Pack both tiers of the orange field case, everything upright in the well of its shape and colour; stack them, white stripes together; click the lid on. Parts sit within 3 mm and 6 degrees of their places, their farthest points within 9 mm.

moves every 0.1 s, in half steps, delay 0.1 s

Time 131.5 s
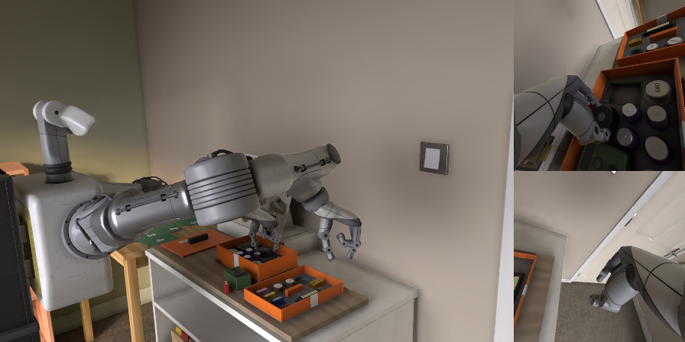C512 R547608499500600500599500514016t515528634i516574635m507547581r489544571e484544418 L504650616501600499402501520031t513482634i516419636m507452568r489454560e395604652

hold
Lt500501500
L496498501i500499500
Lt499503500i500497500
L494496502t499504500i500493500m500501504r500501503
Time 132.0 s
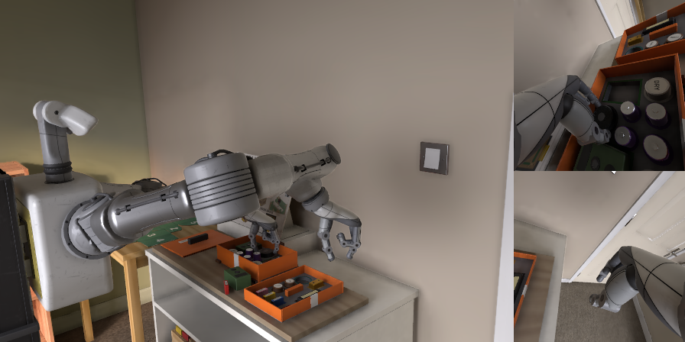C512 R547608499500600500599500514016t515528634i516574635m507547581r489544571e484544418 L504651616502600500402502520034t513485634i516417636m507452568r489454560e395605652

Lt500503500i500495500m500501507r500501506
L496494501t500501500m500502508r500501507
L497490500t500499500m500500507r500501506
L497480500m500500505r500501505e504484502
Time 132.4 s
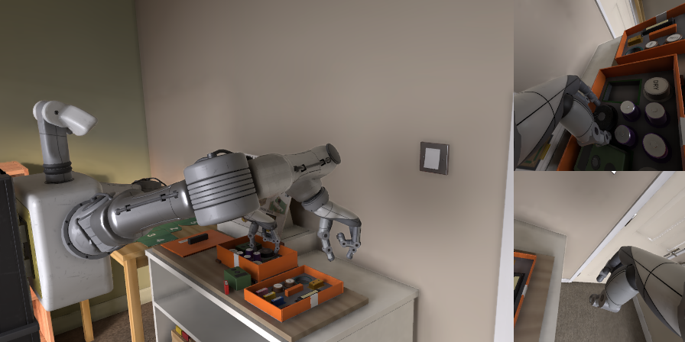C512 R547608499500600500599500514016t515528634i516574635m507547581r489544571e484544418 L503650616502600500402502520039t512487634i516412636m507454575r489455566e394605652

L497470500r500501504
L495456504500498500500m500500502
L489446508500494500500t500501500i500502500
L470450530500484500500t500502500i500501500
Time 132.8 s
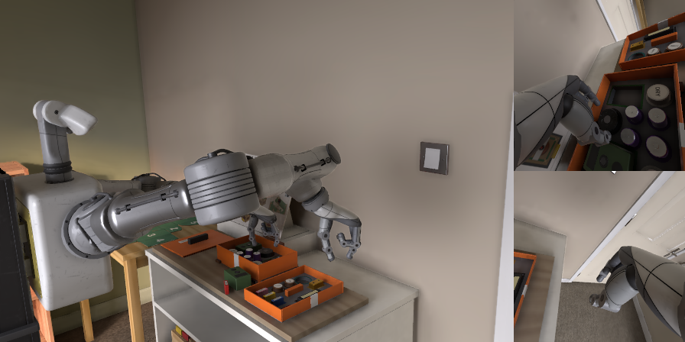C512 R547608499500600500599500514016t515528634i516574635m507547581r489544571e484543418 L503643617502600500402502519038t512486634i516412636m507453580r489456571e395601653

L452464556500472500500t500497500i500505500
L439480569500466500500t500501500i500501500
L439490572501466502500t501497500
L439502572500466503500t500495499i500505499m500500499r500500499e443496524
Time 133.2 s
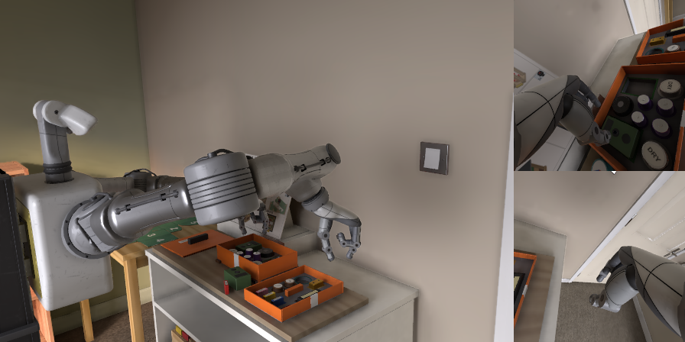C512 R547608500500600500599500514016t515528634i516574635m507547581r489544571e484543418 L493636629502600500400502498036t513486634i516415636m507453580r489456571e385598658

L440508570500464503500t500501500i500499500m500500501r500501500
L442522566500466503500t500502500i500499500
L449534559500470500500t500501500m500500501r500500501
L467546535500482500500t500499500i500499500
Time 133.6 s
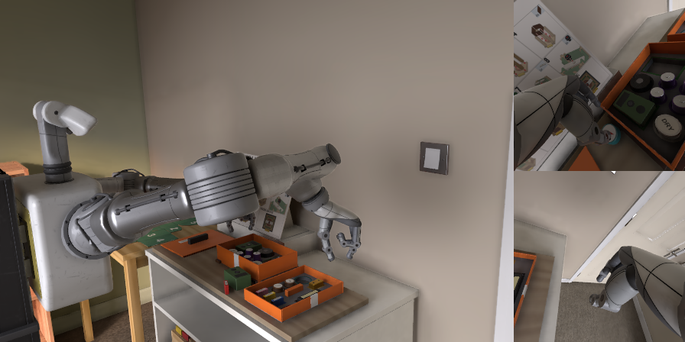C512 R547608499500600500599500514016t515528634i516574635m507547581r489544571e484544418 L482639641500600500403500475035t513485634i516415635m507453581r489457571e372598663

L487548512
L498538501501500502500
L499522498
L499512498
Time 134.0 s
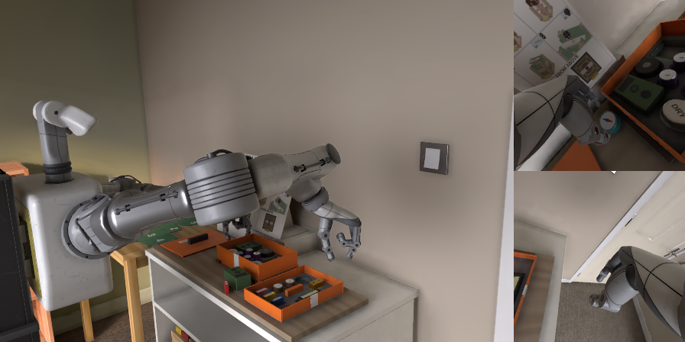C512 R547608499500600500599500514016t515528634i516574635m507547581r489544571e484544418 L478649646500600500405500468035t513485634i516414635m507453581r489456572e368604663

L497504500
L497500500
hold
hold
L497508500
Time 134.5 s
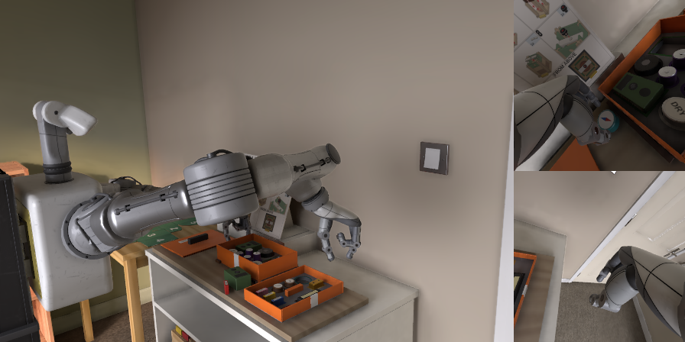C512 R547608499500600500599500514016t515528634i516574635m507547581r489544571e484544418 L478650646500600500405500468035t513485634i516414635m507453581r489456572e368605663

L496516498
L496518498
L497516500t500499500i500502500
L497512500t501496500i500505500
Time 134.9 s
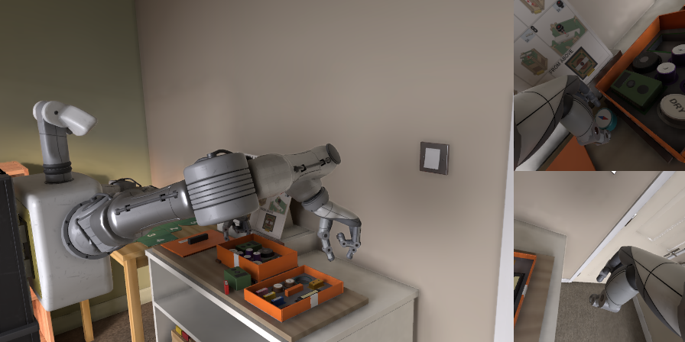C512 R547608499500600500599500514016t515528634i516574635m507547581r489544571e484544418 L478653646500600500405500468035t513485634i516414635m507453581r489456572e368607662

L497506500
Li500505500
Lt501497500i500505500
Li500505500
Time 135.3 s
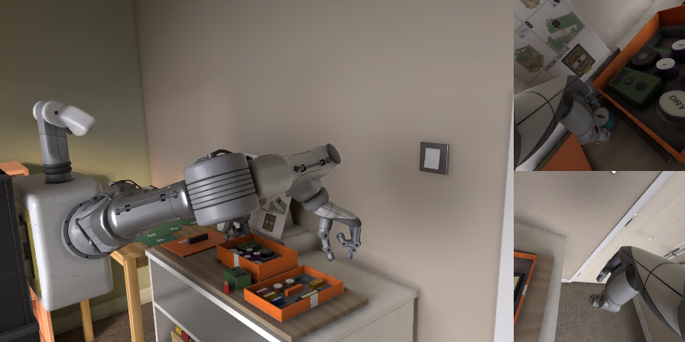C512 R547608499500600500599500514016t515528634i516574635m507547581r489544571e484544418 L478655646500600500405500468029t513481634i516419636m507453581r489456572e368608662

L498496501t500501500i500501500
Lt500494499i500506499m500500499r500500499
L498496501t501487498i501513497m500500496r500500497
L497486500t501482497i502517496
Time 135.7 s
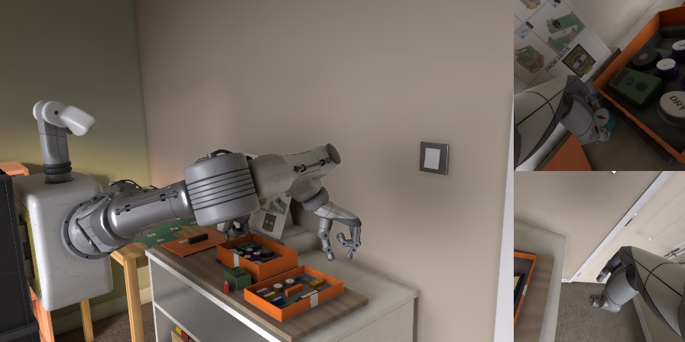C512 R547608499500600500599500514016t515528634i516574635m507547581r489544571e484544418 L478655646500600500405500468027t513481634i516421636m507453580r489456571e368608662

L497470500t501483497m500500496r500500497
L497448500t501482497i502517496m500500497r500500497e506466508
L499432498t501482497m500500497r500500497
L506420488500502500500t501482497m500500497r500500497
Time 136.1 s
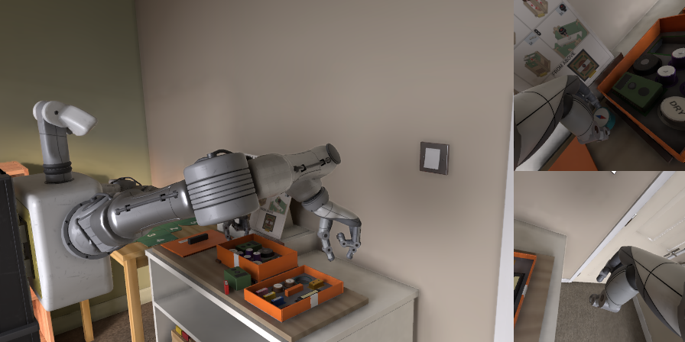C512 R547608500500600500599500514016t515528634i516574635m507547581r489544571e484544418 L478649646500600500405500468025t514479634i517423635m507453575r489456568e368604663

L517420472500504500500t501483496m500500497r500499497
L534442446500506500500t501483496m500500497r500499497
L550472424500508500500t501483496m500500497r500499497
L557488414500508500500t501483497m500500497r500499497e581500471
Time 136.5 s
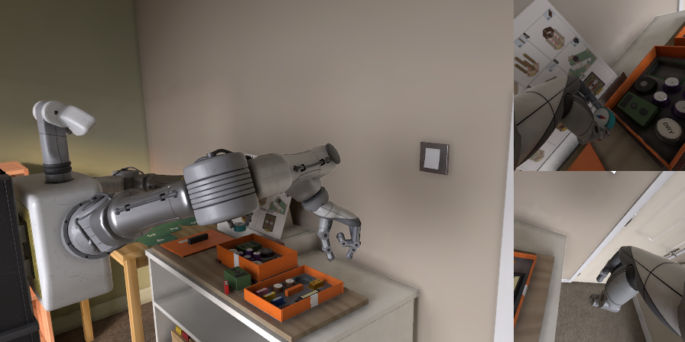C512 R547608499500600500599500514016t515528634i516574635m507547581r489544571e484544418 L482634640500600500405500470025t514479634i516423635m507453572r489456564e375597663

L558492411500508500500t501483497m500499498e580500467
L558494411499508498500t500483497m500499498r500499499e581502461
L556498412499508498500t500483497m500499499r500499499
L556500412500508500500t500483497m500499499
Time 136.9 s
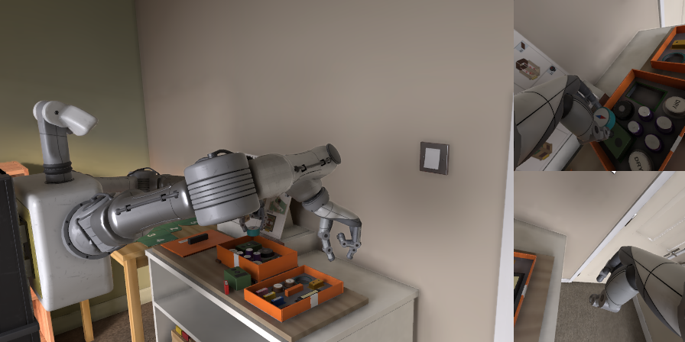C512 R547608499500600500599500514016t515528634i516574635m507547581r489544571e484544418 L495632620500600500403500476025t514479634i516423635m507452569r489454561e392597655

L556500412500510500500t500483497
L556500412500510497500t500483497
L556502412500508497500t500483497
L556504412499508498500t500483497e567498436
